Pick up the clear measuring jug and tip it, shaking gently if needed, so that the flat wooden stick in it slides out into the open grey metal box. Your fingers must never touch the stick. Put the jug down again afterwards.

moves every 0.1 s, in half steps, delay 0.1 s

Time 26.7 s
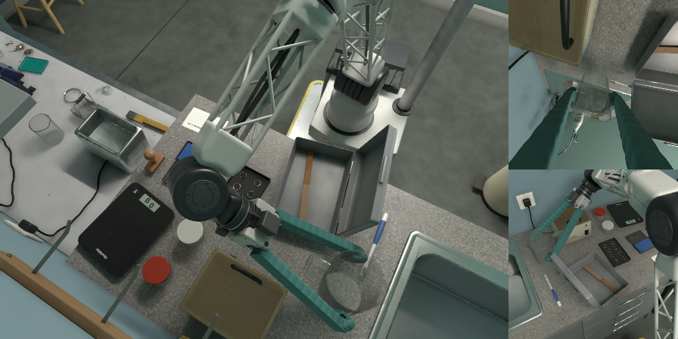C565 R547708274572563472534503594119e542599399

R502544504
R501524503
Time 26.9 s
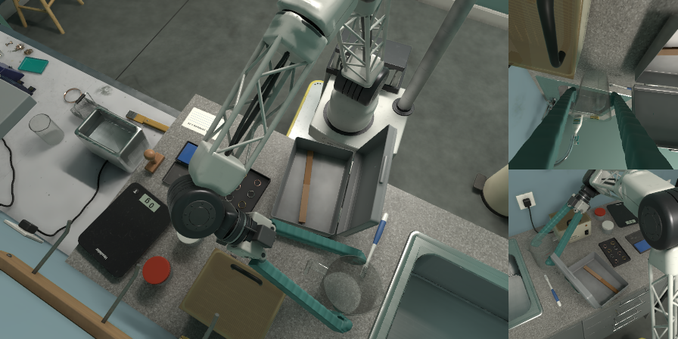C565 R547715274574562474534500594119e541600397

R499510502
hold
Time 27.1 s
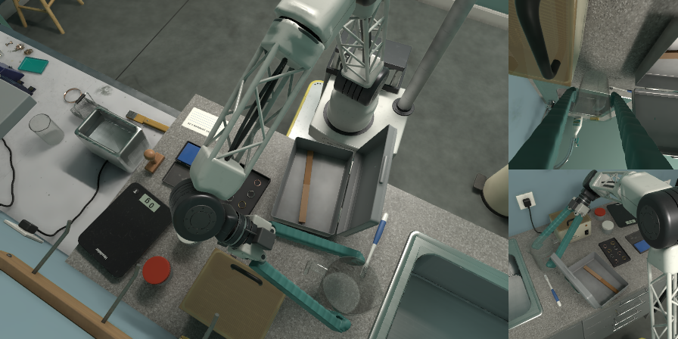C565 R547717275573563474534500594119e541600397

hold
R500500500500500500519
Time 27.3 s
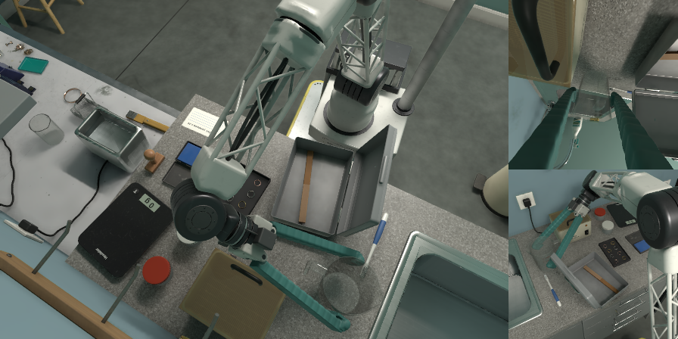C565 R547717275573563474534500594119e541600397

hold
hold
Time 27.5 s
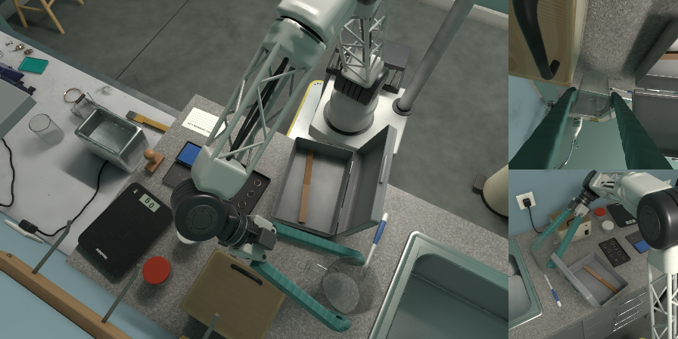C565 R547717275573563474534500594119e541600397

hold
hold
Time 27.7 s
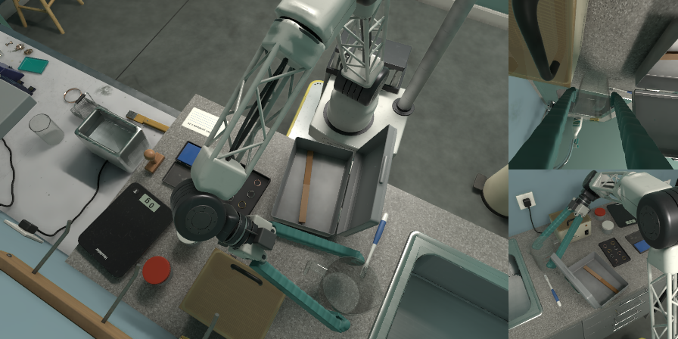C565 R547717275573563474534500594127e541600397

hold
R497496501
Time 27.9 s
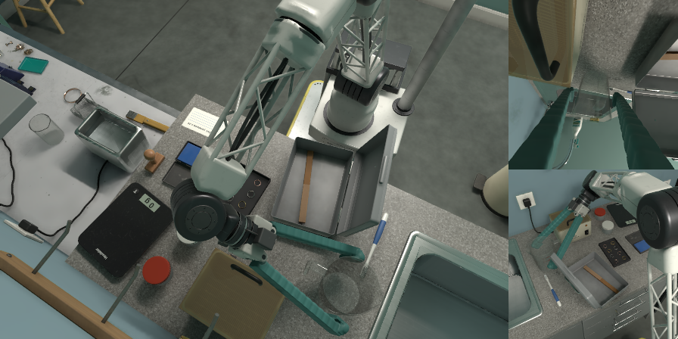C565 R547717275573563474534500594138e541600397

R484486507
R468472513
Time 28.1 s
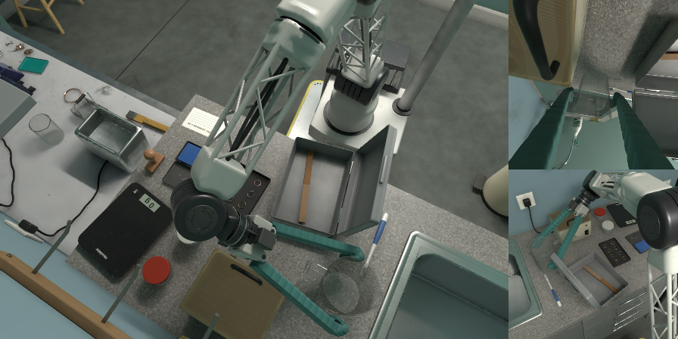C565 R547716275573563474534500594138e540600397

R445452520
R429438526
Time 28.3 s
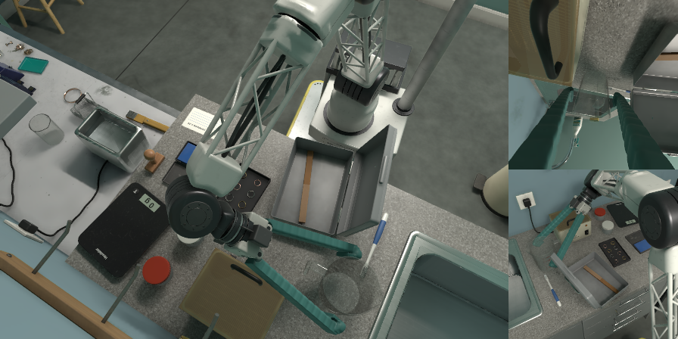C565 R543713276573563474534500594138e539600399

R421432528
R421434528
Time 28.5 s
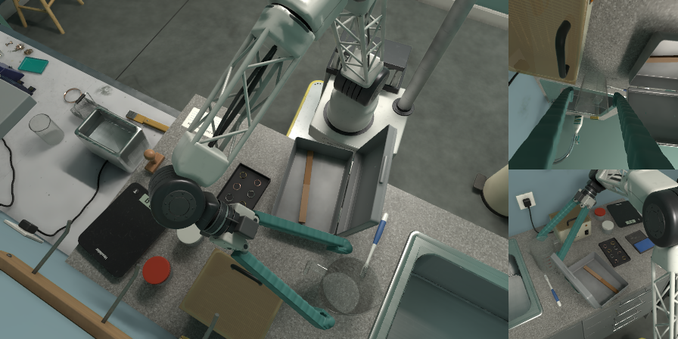C565 R534706279573563474534500594138e536600401

R433444524
R448456519
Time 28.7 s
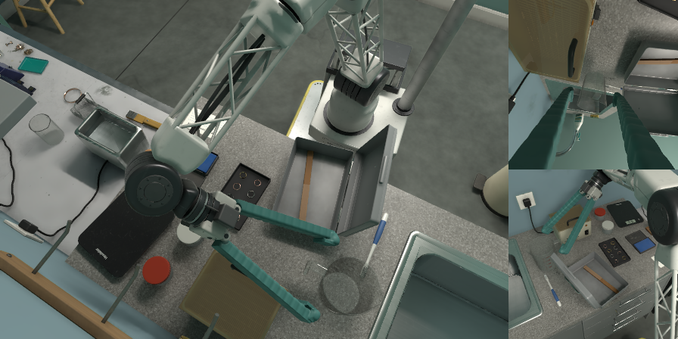C565 R526699282573563474534500594138e534601402

R472474511
hold
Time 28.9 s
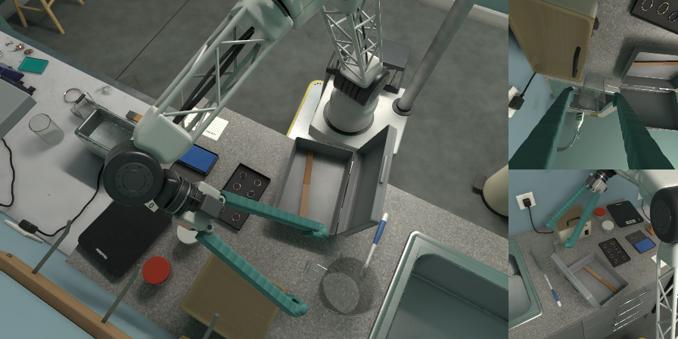C565 R521695284573563474534500594138e532601402

hold
R500500500
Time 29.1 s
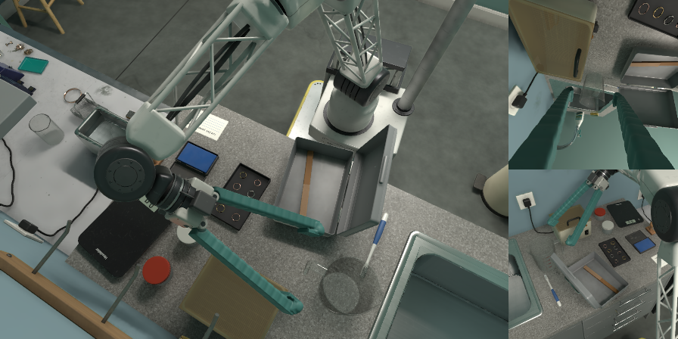C565 R521695284573563474534500594138e532601402

hold
hold
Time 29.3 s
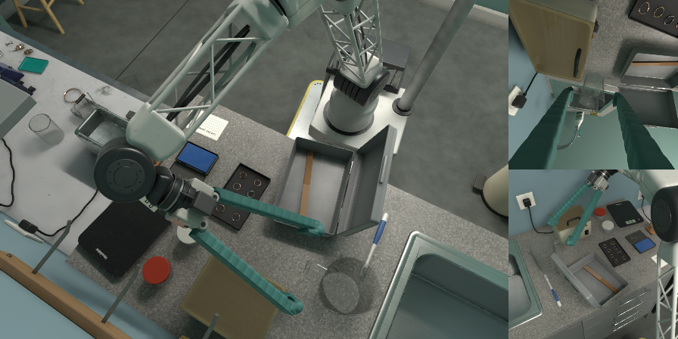C565 R521695284573563474534500594138e532601402

hold
hold
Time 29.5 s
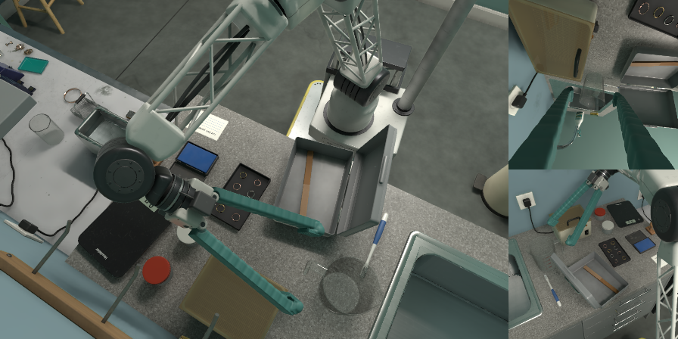C565 R521695284573563474534500594138e532601402

hold
hold
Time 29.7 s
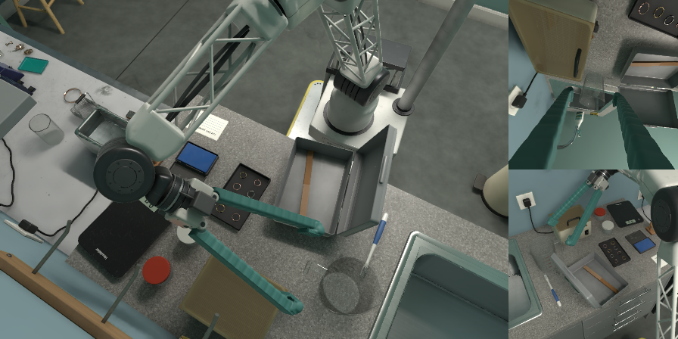C565 R521695284573563474534500594138e532601402

hold
hold
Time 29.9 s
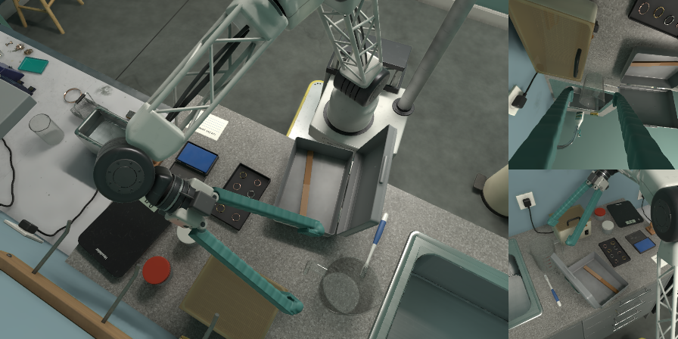C565 R521695284573563474534500594138e532601402

done
